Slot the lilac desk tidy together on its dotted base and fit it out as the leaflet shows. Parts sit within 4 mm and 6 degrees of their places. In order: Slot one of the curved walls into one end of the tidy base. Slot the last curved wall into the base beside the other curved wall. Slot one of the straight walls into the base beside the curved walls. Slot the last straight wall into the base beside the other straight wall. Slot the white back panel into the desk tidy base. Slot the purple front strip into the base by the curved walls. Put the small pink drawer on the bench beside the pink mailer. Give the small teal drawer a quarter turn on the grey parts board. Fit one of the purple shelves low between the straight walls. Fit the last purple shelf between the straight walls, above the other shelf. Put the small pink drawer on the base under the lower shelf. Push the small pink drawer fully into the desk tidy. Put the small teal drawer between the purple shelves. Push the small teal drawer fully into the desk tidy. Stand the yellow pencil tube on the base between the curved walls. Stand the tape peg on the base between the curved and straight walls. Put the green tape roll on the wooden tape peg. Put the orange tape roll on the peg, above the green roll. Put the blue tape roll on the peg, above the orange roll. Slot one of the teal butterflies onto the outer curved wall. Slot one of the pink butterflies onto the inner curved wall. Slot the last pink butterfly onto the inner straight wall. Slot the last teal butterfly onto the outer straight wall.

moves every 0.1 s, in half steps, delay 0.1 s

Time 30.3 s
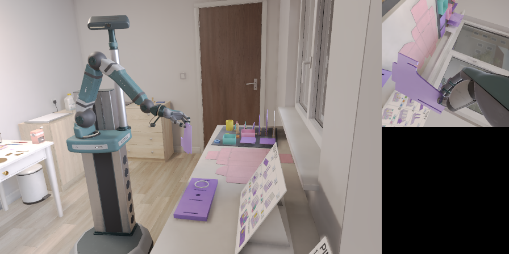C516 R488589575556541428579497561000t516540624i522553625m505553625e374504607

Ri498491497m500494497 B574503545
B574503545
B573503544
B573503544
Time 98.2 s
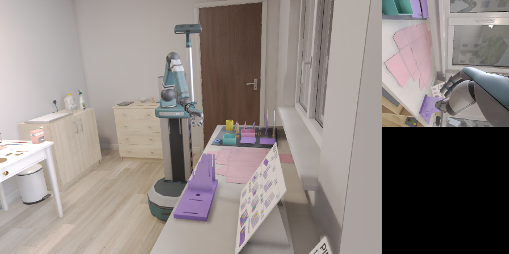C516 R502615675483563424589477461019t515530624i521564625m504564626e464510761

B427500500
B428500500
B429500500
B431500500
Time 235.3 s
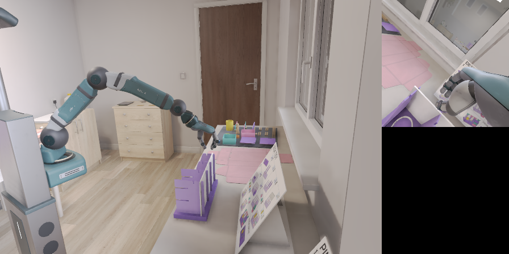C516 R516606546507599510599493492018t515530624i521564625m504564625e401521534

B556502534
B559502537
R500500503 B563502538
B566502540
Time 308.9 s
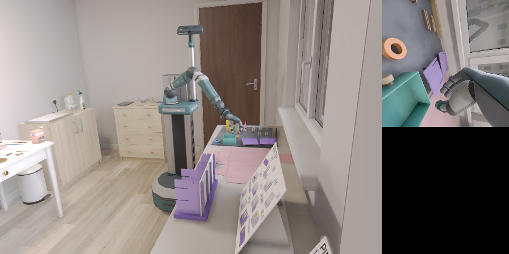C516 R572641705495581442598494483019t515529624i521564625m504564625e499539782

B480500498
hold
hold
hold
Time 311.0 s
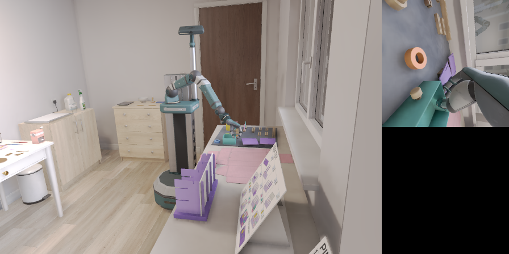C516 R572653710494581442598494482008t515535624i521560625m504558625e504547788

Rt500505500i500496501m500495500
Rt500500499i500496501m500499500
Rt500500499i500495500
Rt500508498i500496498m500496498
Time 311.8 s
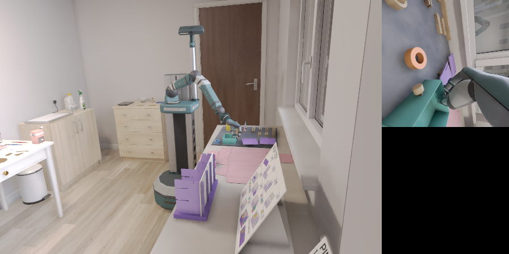C516 R572653710494581442598495482000t515541624i522554625m504553626e504547788

hold
R500500500500500500500t503529486i492487494m501488494
Rt504529486i493486493
hold
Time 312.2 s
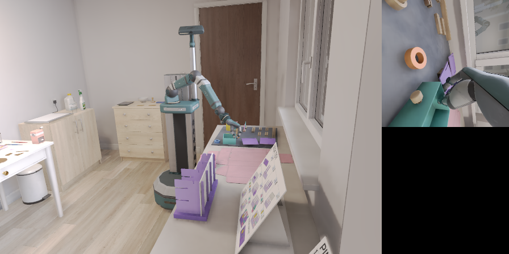C516 R572653710494581442598494482000t515541624i524552625m504553626e504547788

hold
hold
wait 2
R498482499
R498464499
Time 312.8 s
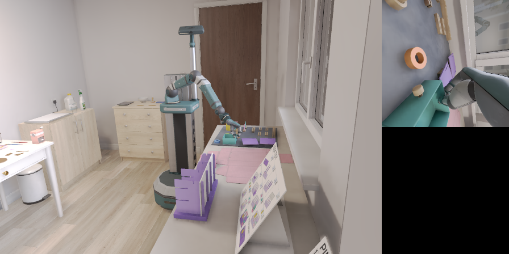C516 R572653710494581442598495482000t514541624i518553625m506553626e504547788

R497456505
R492452511499498502500
R484440518500498503500
R476428527500498503500
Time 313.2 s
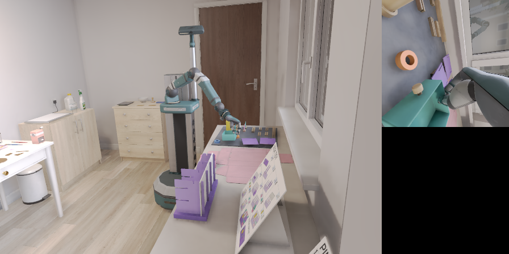C516 R572645710494581441598495483000t515541624i518553625m505553626e501540790

R472418532502498504500
R472416532502498504500
R470416532501498506500
R470418532501498506500
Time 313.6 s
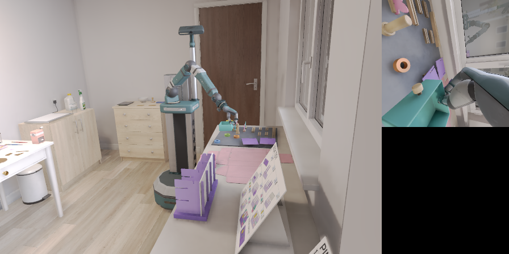C516 R566627717493581441599497484000t515541624i518553625m505553626e494526798

R471418531502498504500
R472422529502498504500
R478436524502498504500
R483452517500498503500m499488493
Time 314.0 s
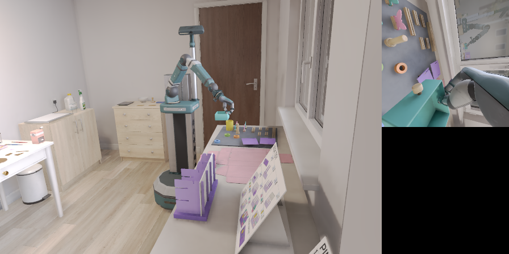C516 R560609725492581442599500486000t515541624i518553625m505552625e485513808

R490476507
R496492502m501490494
R498500499502500501500i502482492m503493496
hold
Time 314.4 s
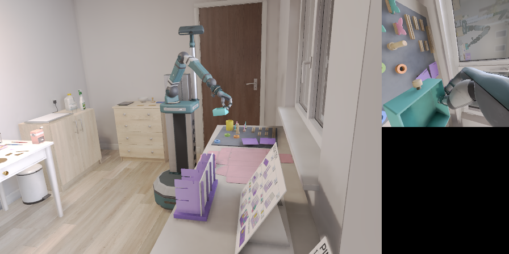C516 R558603727492581441599501487000t515541624i517554625m502551624e481510812

Rt502528486i500483492m501491495
Ri496487494m501489494
Ri495489495 B502500500
B507500501
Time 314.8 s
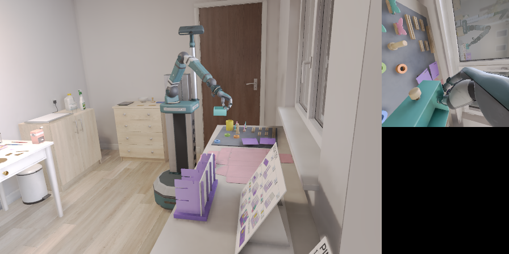C516 R558603727491581442599502487000t516541624i524552625m503553625e482510811

Ri497485493 B512500502
R500500497 B517500502
B522500503
Rt502527487i500482492 B527500504
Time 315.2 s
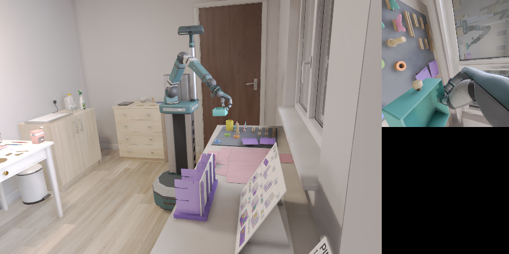C516 R557603723491581442599502487000t516542624i519555625m503552625e480510807

B531500505
B536500505
Rt501527487i503480491m502492496 B540500506
B544500506
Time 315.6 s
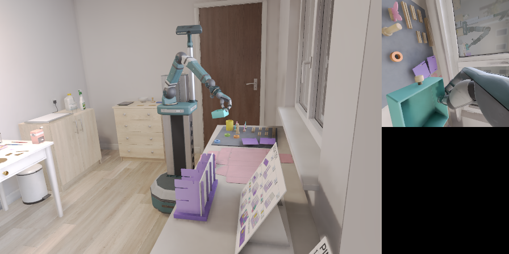C516 R554603711492581442599502489000t516542624i516555625m503550624e477510794

B548500507
Rt499527487i500483492m500491495 B552501507
B555501508
B558500506
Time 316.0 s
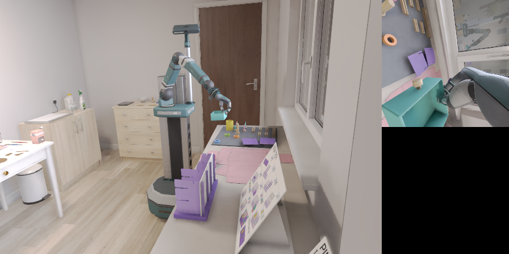C516 R551603693493581442600502491000t517541624i522554625m505551625e472510775

Rt498528487i497486494 B562500506
B565501509
B567501510
B568501507
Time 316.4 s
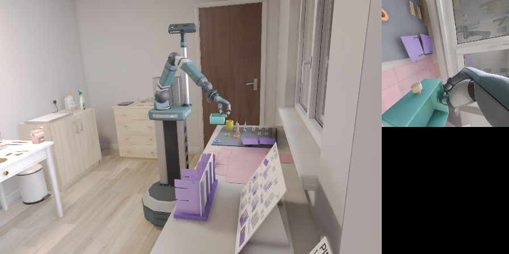C516 R548603670495581441600502493000t517541624i523554625m504552625e466510749

B571500507
B572501508
B573501510
B573501509
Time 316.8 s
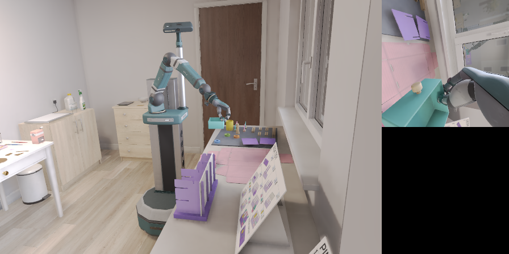C516 R544603642496581441600502496000t517542624i523554625m504552625e461510720

B574501508
Ri497485493m501489493 B574501509
B574501508
B573501509
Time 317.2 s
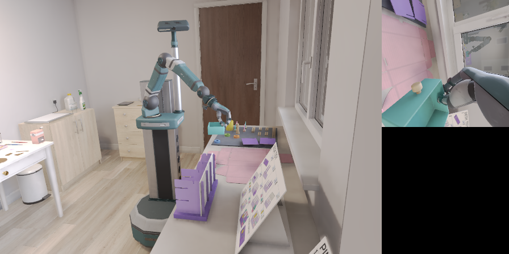C516 R541603617498581441600502498000t517542624i523554625m504552625e455510689

B572500508
B571500508
B570501510
B567501510
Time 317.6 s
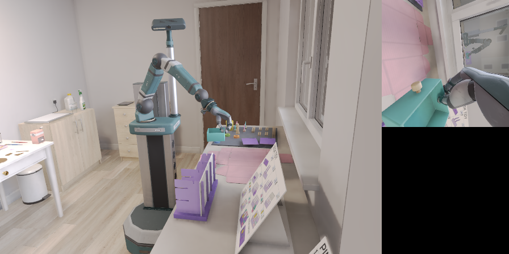C516 R538603589499581441600502501000t516542624i521554625m504552625e451510658

B565500507
B563500507
B560501509
B557501508
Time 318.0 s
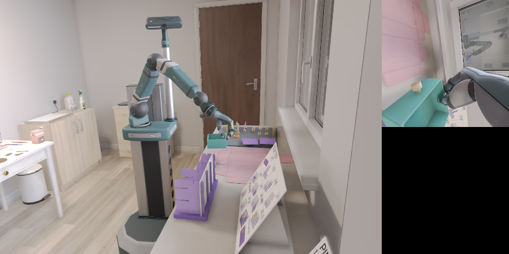C516 R537603560501581441600502504000t516542624i521554625m504552625e448510631

B553500505
B550500505
Rt498527487i498484493 B546500506
B541500506
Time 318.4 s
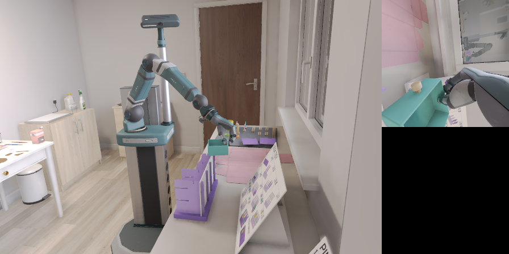C516 R536603539502581441600502506000t516542624i521554625m504552625e446510608

B537500505
Rt498527487i502481492m501490495 B533500505
B529500504
B524500503
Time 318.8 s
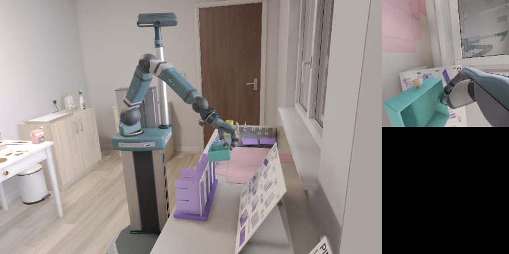C516 R536603524503581441600502507000t515542624i517555625m505552624e445510592

B519500503
B514500502
B509500501
hold
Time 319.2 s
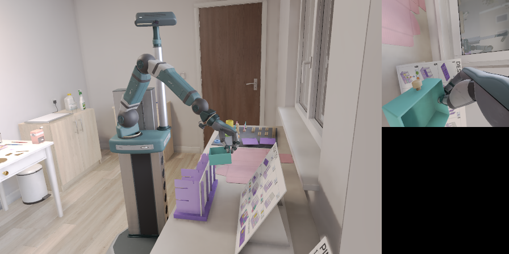C516 R536603516504581441600502508000t515542624i518554625m506552625e444510583

B501500503
B500500510
B500500518
B500500525
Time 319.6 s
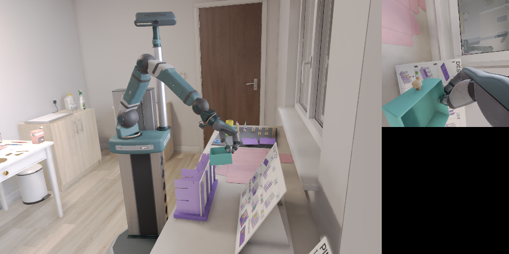C516 R537603516504581441600502509000t515542624i518554625m506552625e445510583

B500500533
R500500503 B499500540
B500500547
B500500553
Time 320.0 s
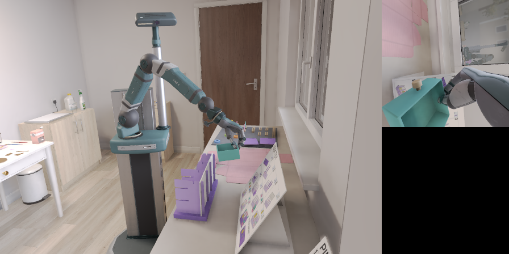C516 R547603530510581442598502519000t515542624i518554625m506552625e448510586

B500500559
R500498500 B500500564
B500500569
Rt497527486i502481491 B500500573
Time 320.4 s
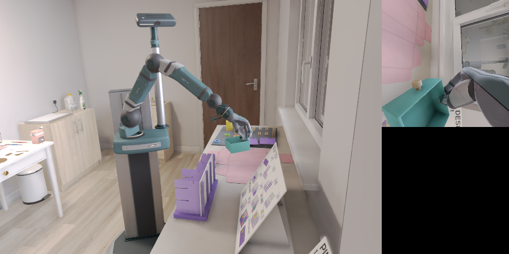C516 R561603556520581445593502536000t515542624i518554625m506552625e454510594

R499500502 B500500576
B500500579
B500500580
B500500581
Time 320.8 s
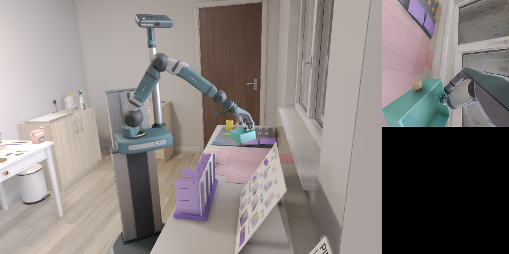C516 R572603594532581451582502557000t514541624i517554625m506552625e459510606

B500500583
B500500582
B500500581
B500500579
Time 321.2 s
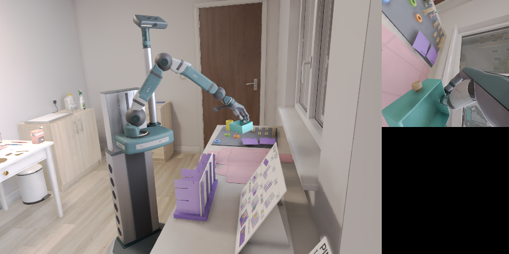C516 R574603636543581461566502575000t514541624i517553625m506552625e462510619

B500500576
B500500574
B500500569
B500500564
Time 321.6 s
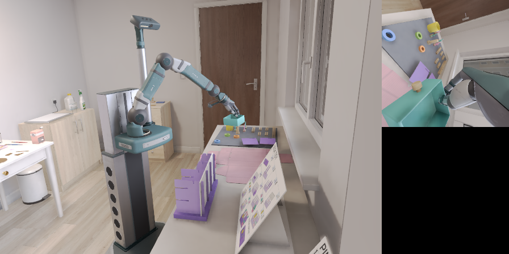C516 R566603674551581472546502589000t514541624i517553625m506552625e461510632

B500500559
B500500554
R500500500 B500500547
B500500540
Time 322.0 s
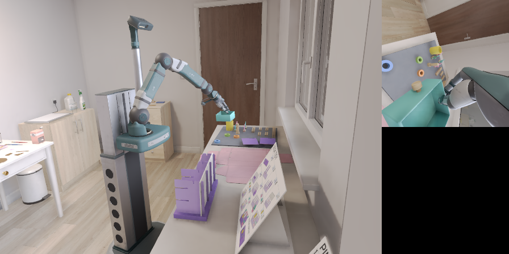C516 R554603702556581482529502596000t514541624i517553625m506552625e458510641

R501498498 B500500533
B500500526
B500500518
R501500498 B500500510
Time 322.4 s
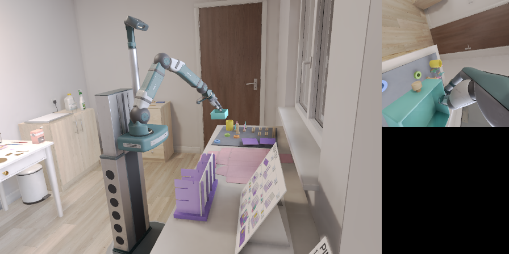C516 R545603717557581488519502598000t514541624i517553625m506552625e456510646

hold
hold
hold
R507520510 B500500500
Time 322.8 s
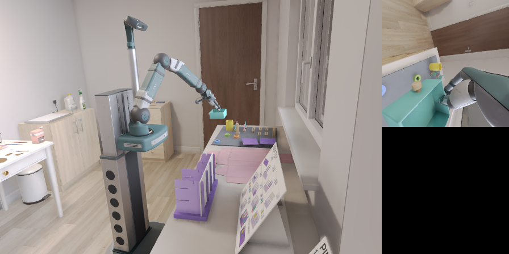C516 R543603720558581489517502599000t514541624i517553625m506552625e456510647

R515544523499498502500
R522566535498498503500
R524580542497498505500
R528584544498498503500
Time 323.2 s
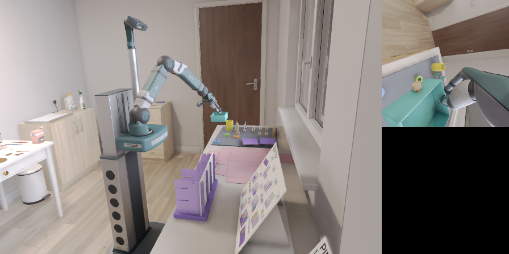C516 R546611724557582488516503599000t514541624i517553625m506552625e461515653

R526586546498496503500
R525588547496496502500
R525586545498498503500
R519582536499498502500
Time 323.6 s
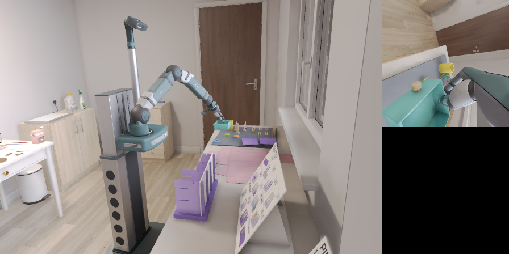C516 R553630734554583487514506599000t514541624i517553625m506552625e471530663

R511576523
R503566510
R499554502
R499530502
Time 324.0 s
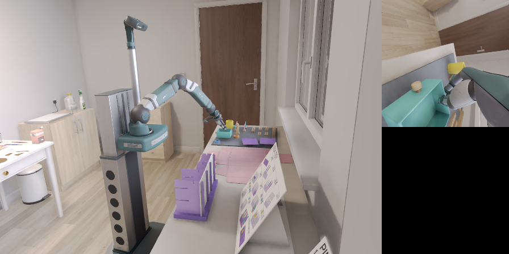C516 R556647739554583486514508599000t514541624i517553625m506552625e477544670

R499508502
hold
hold
hold
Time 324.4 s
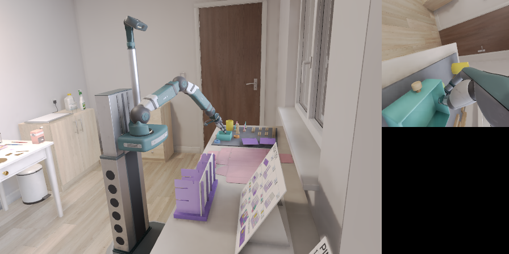C516 R556651739554583487513507599000t514541624i517553625m506552625e478547671

R500504500
R500508500
R500510500
R500508500
hold
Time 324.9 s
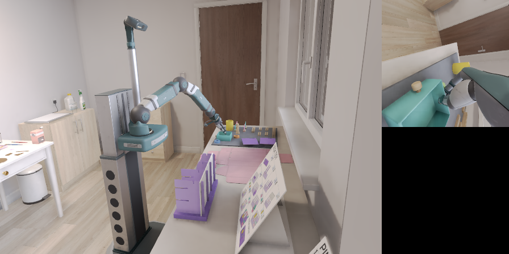C516 R556653739554583487513507599000t514541624i517553625m506552625e478548671

hold
Rt498521491i503485493m499493497
Rt499506498i501496499m500498499
Rt500499500i498501500m501501500
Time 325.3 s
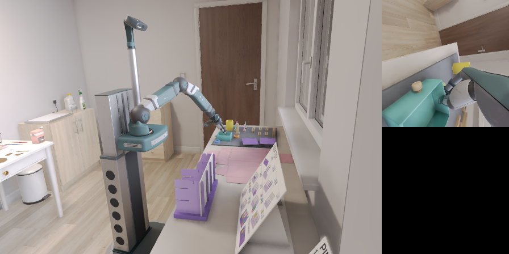C516 R556653739554583487513507599000t514541624i519554625m505552625e478548671

Rt500497500i496503500m501503500
Rt500495500i498505500m500505500
Rt501490499i500509500m500510500
Ri502508500m499508500
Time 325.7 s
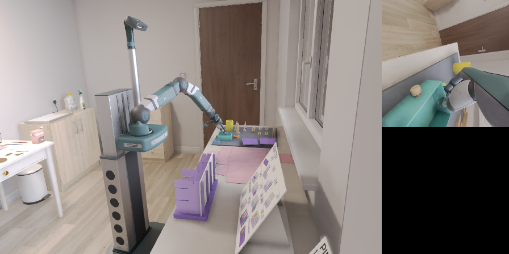C516 R556653739554583487513507599006t514536624i517557625m505557625e478548671

Rt501495500
Rm499502500
Ri502501500
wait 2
R501494498
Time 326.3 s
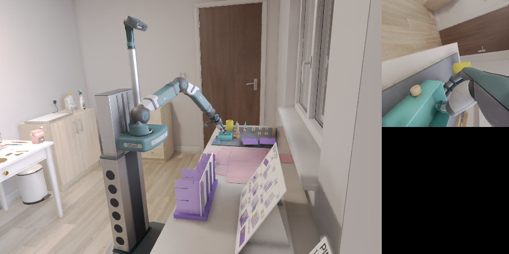C516 R556653739554583487513507599020t515529624i520564625m504564625e478548671

R501474498
R498456499
R498448499
R500454500
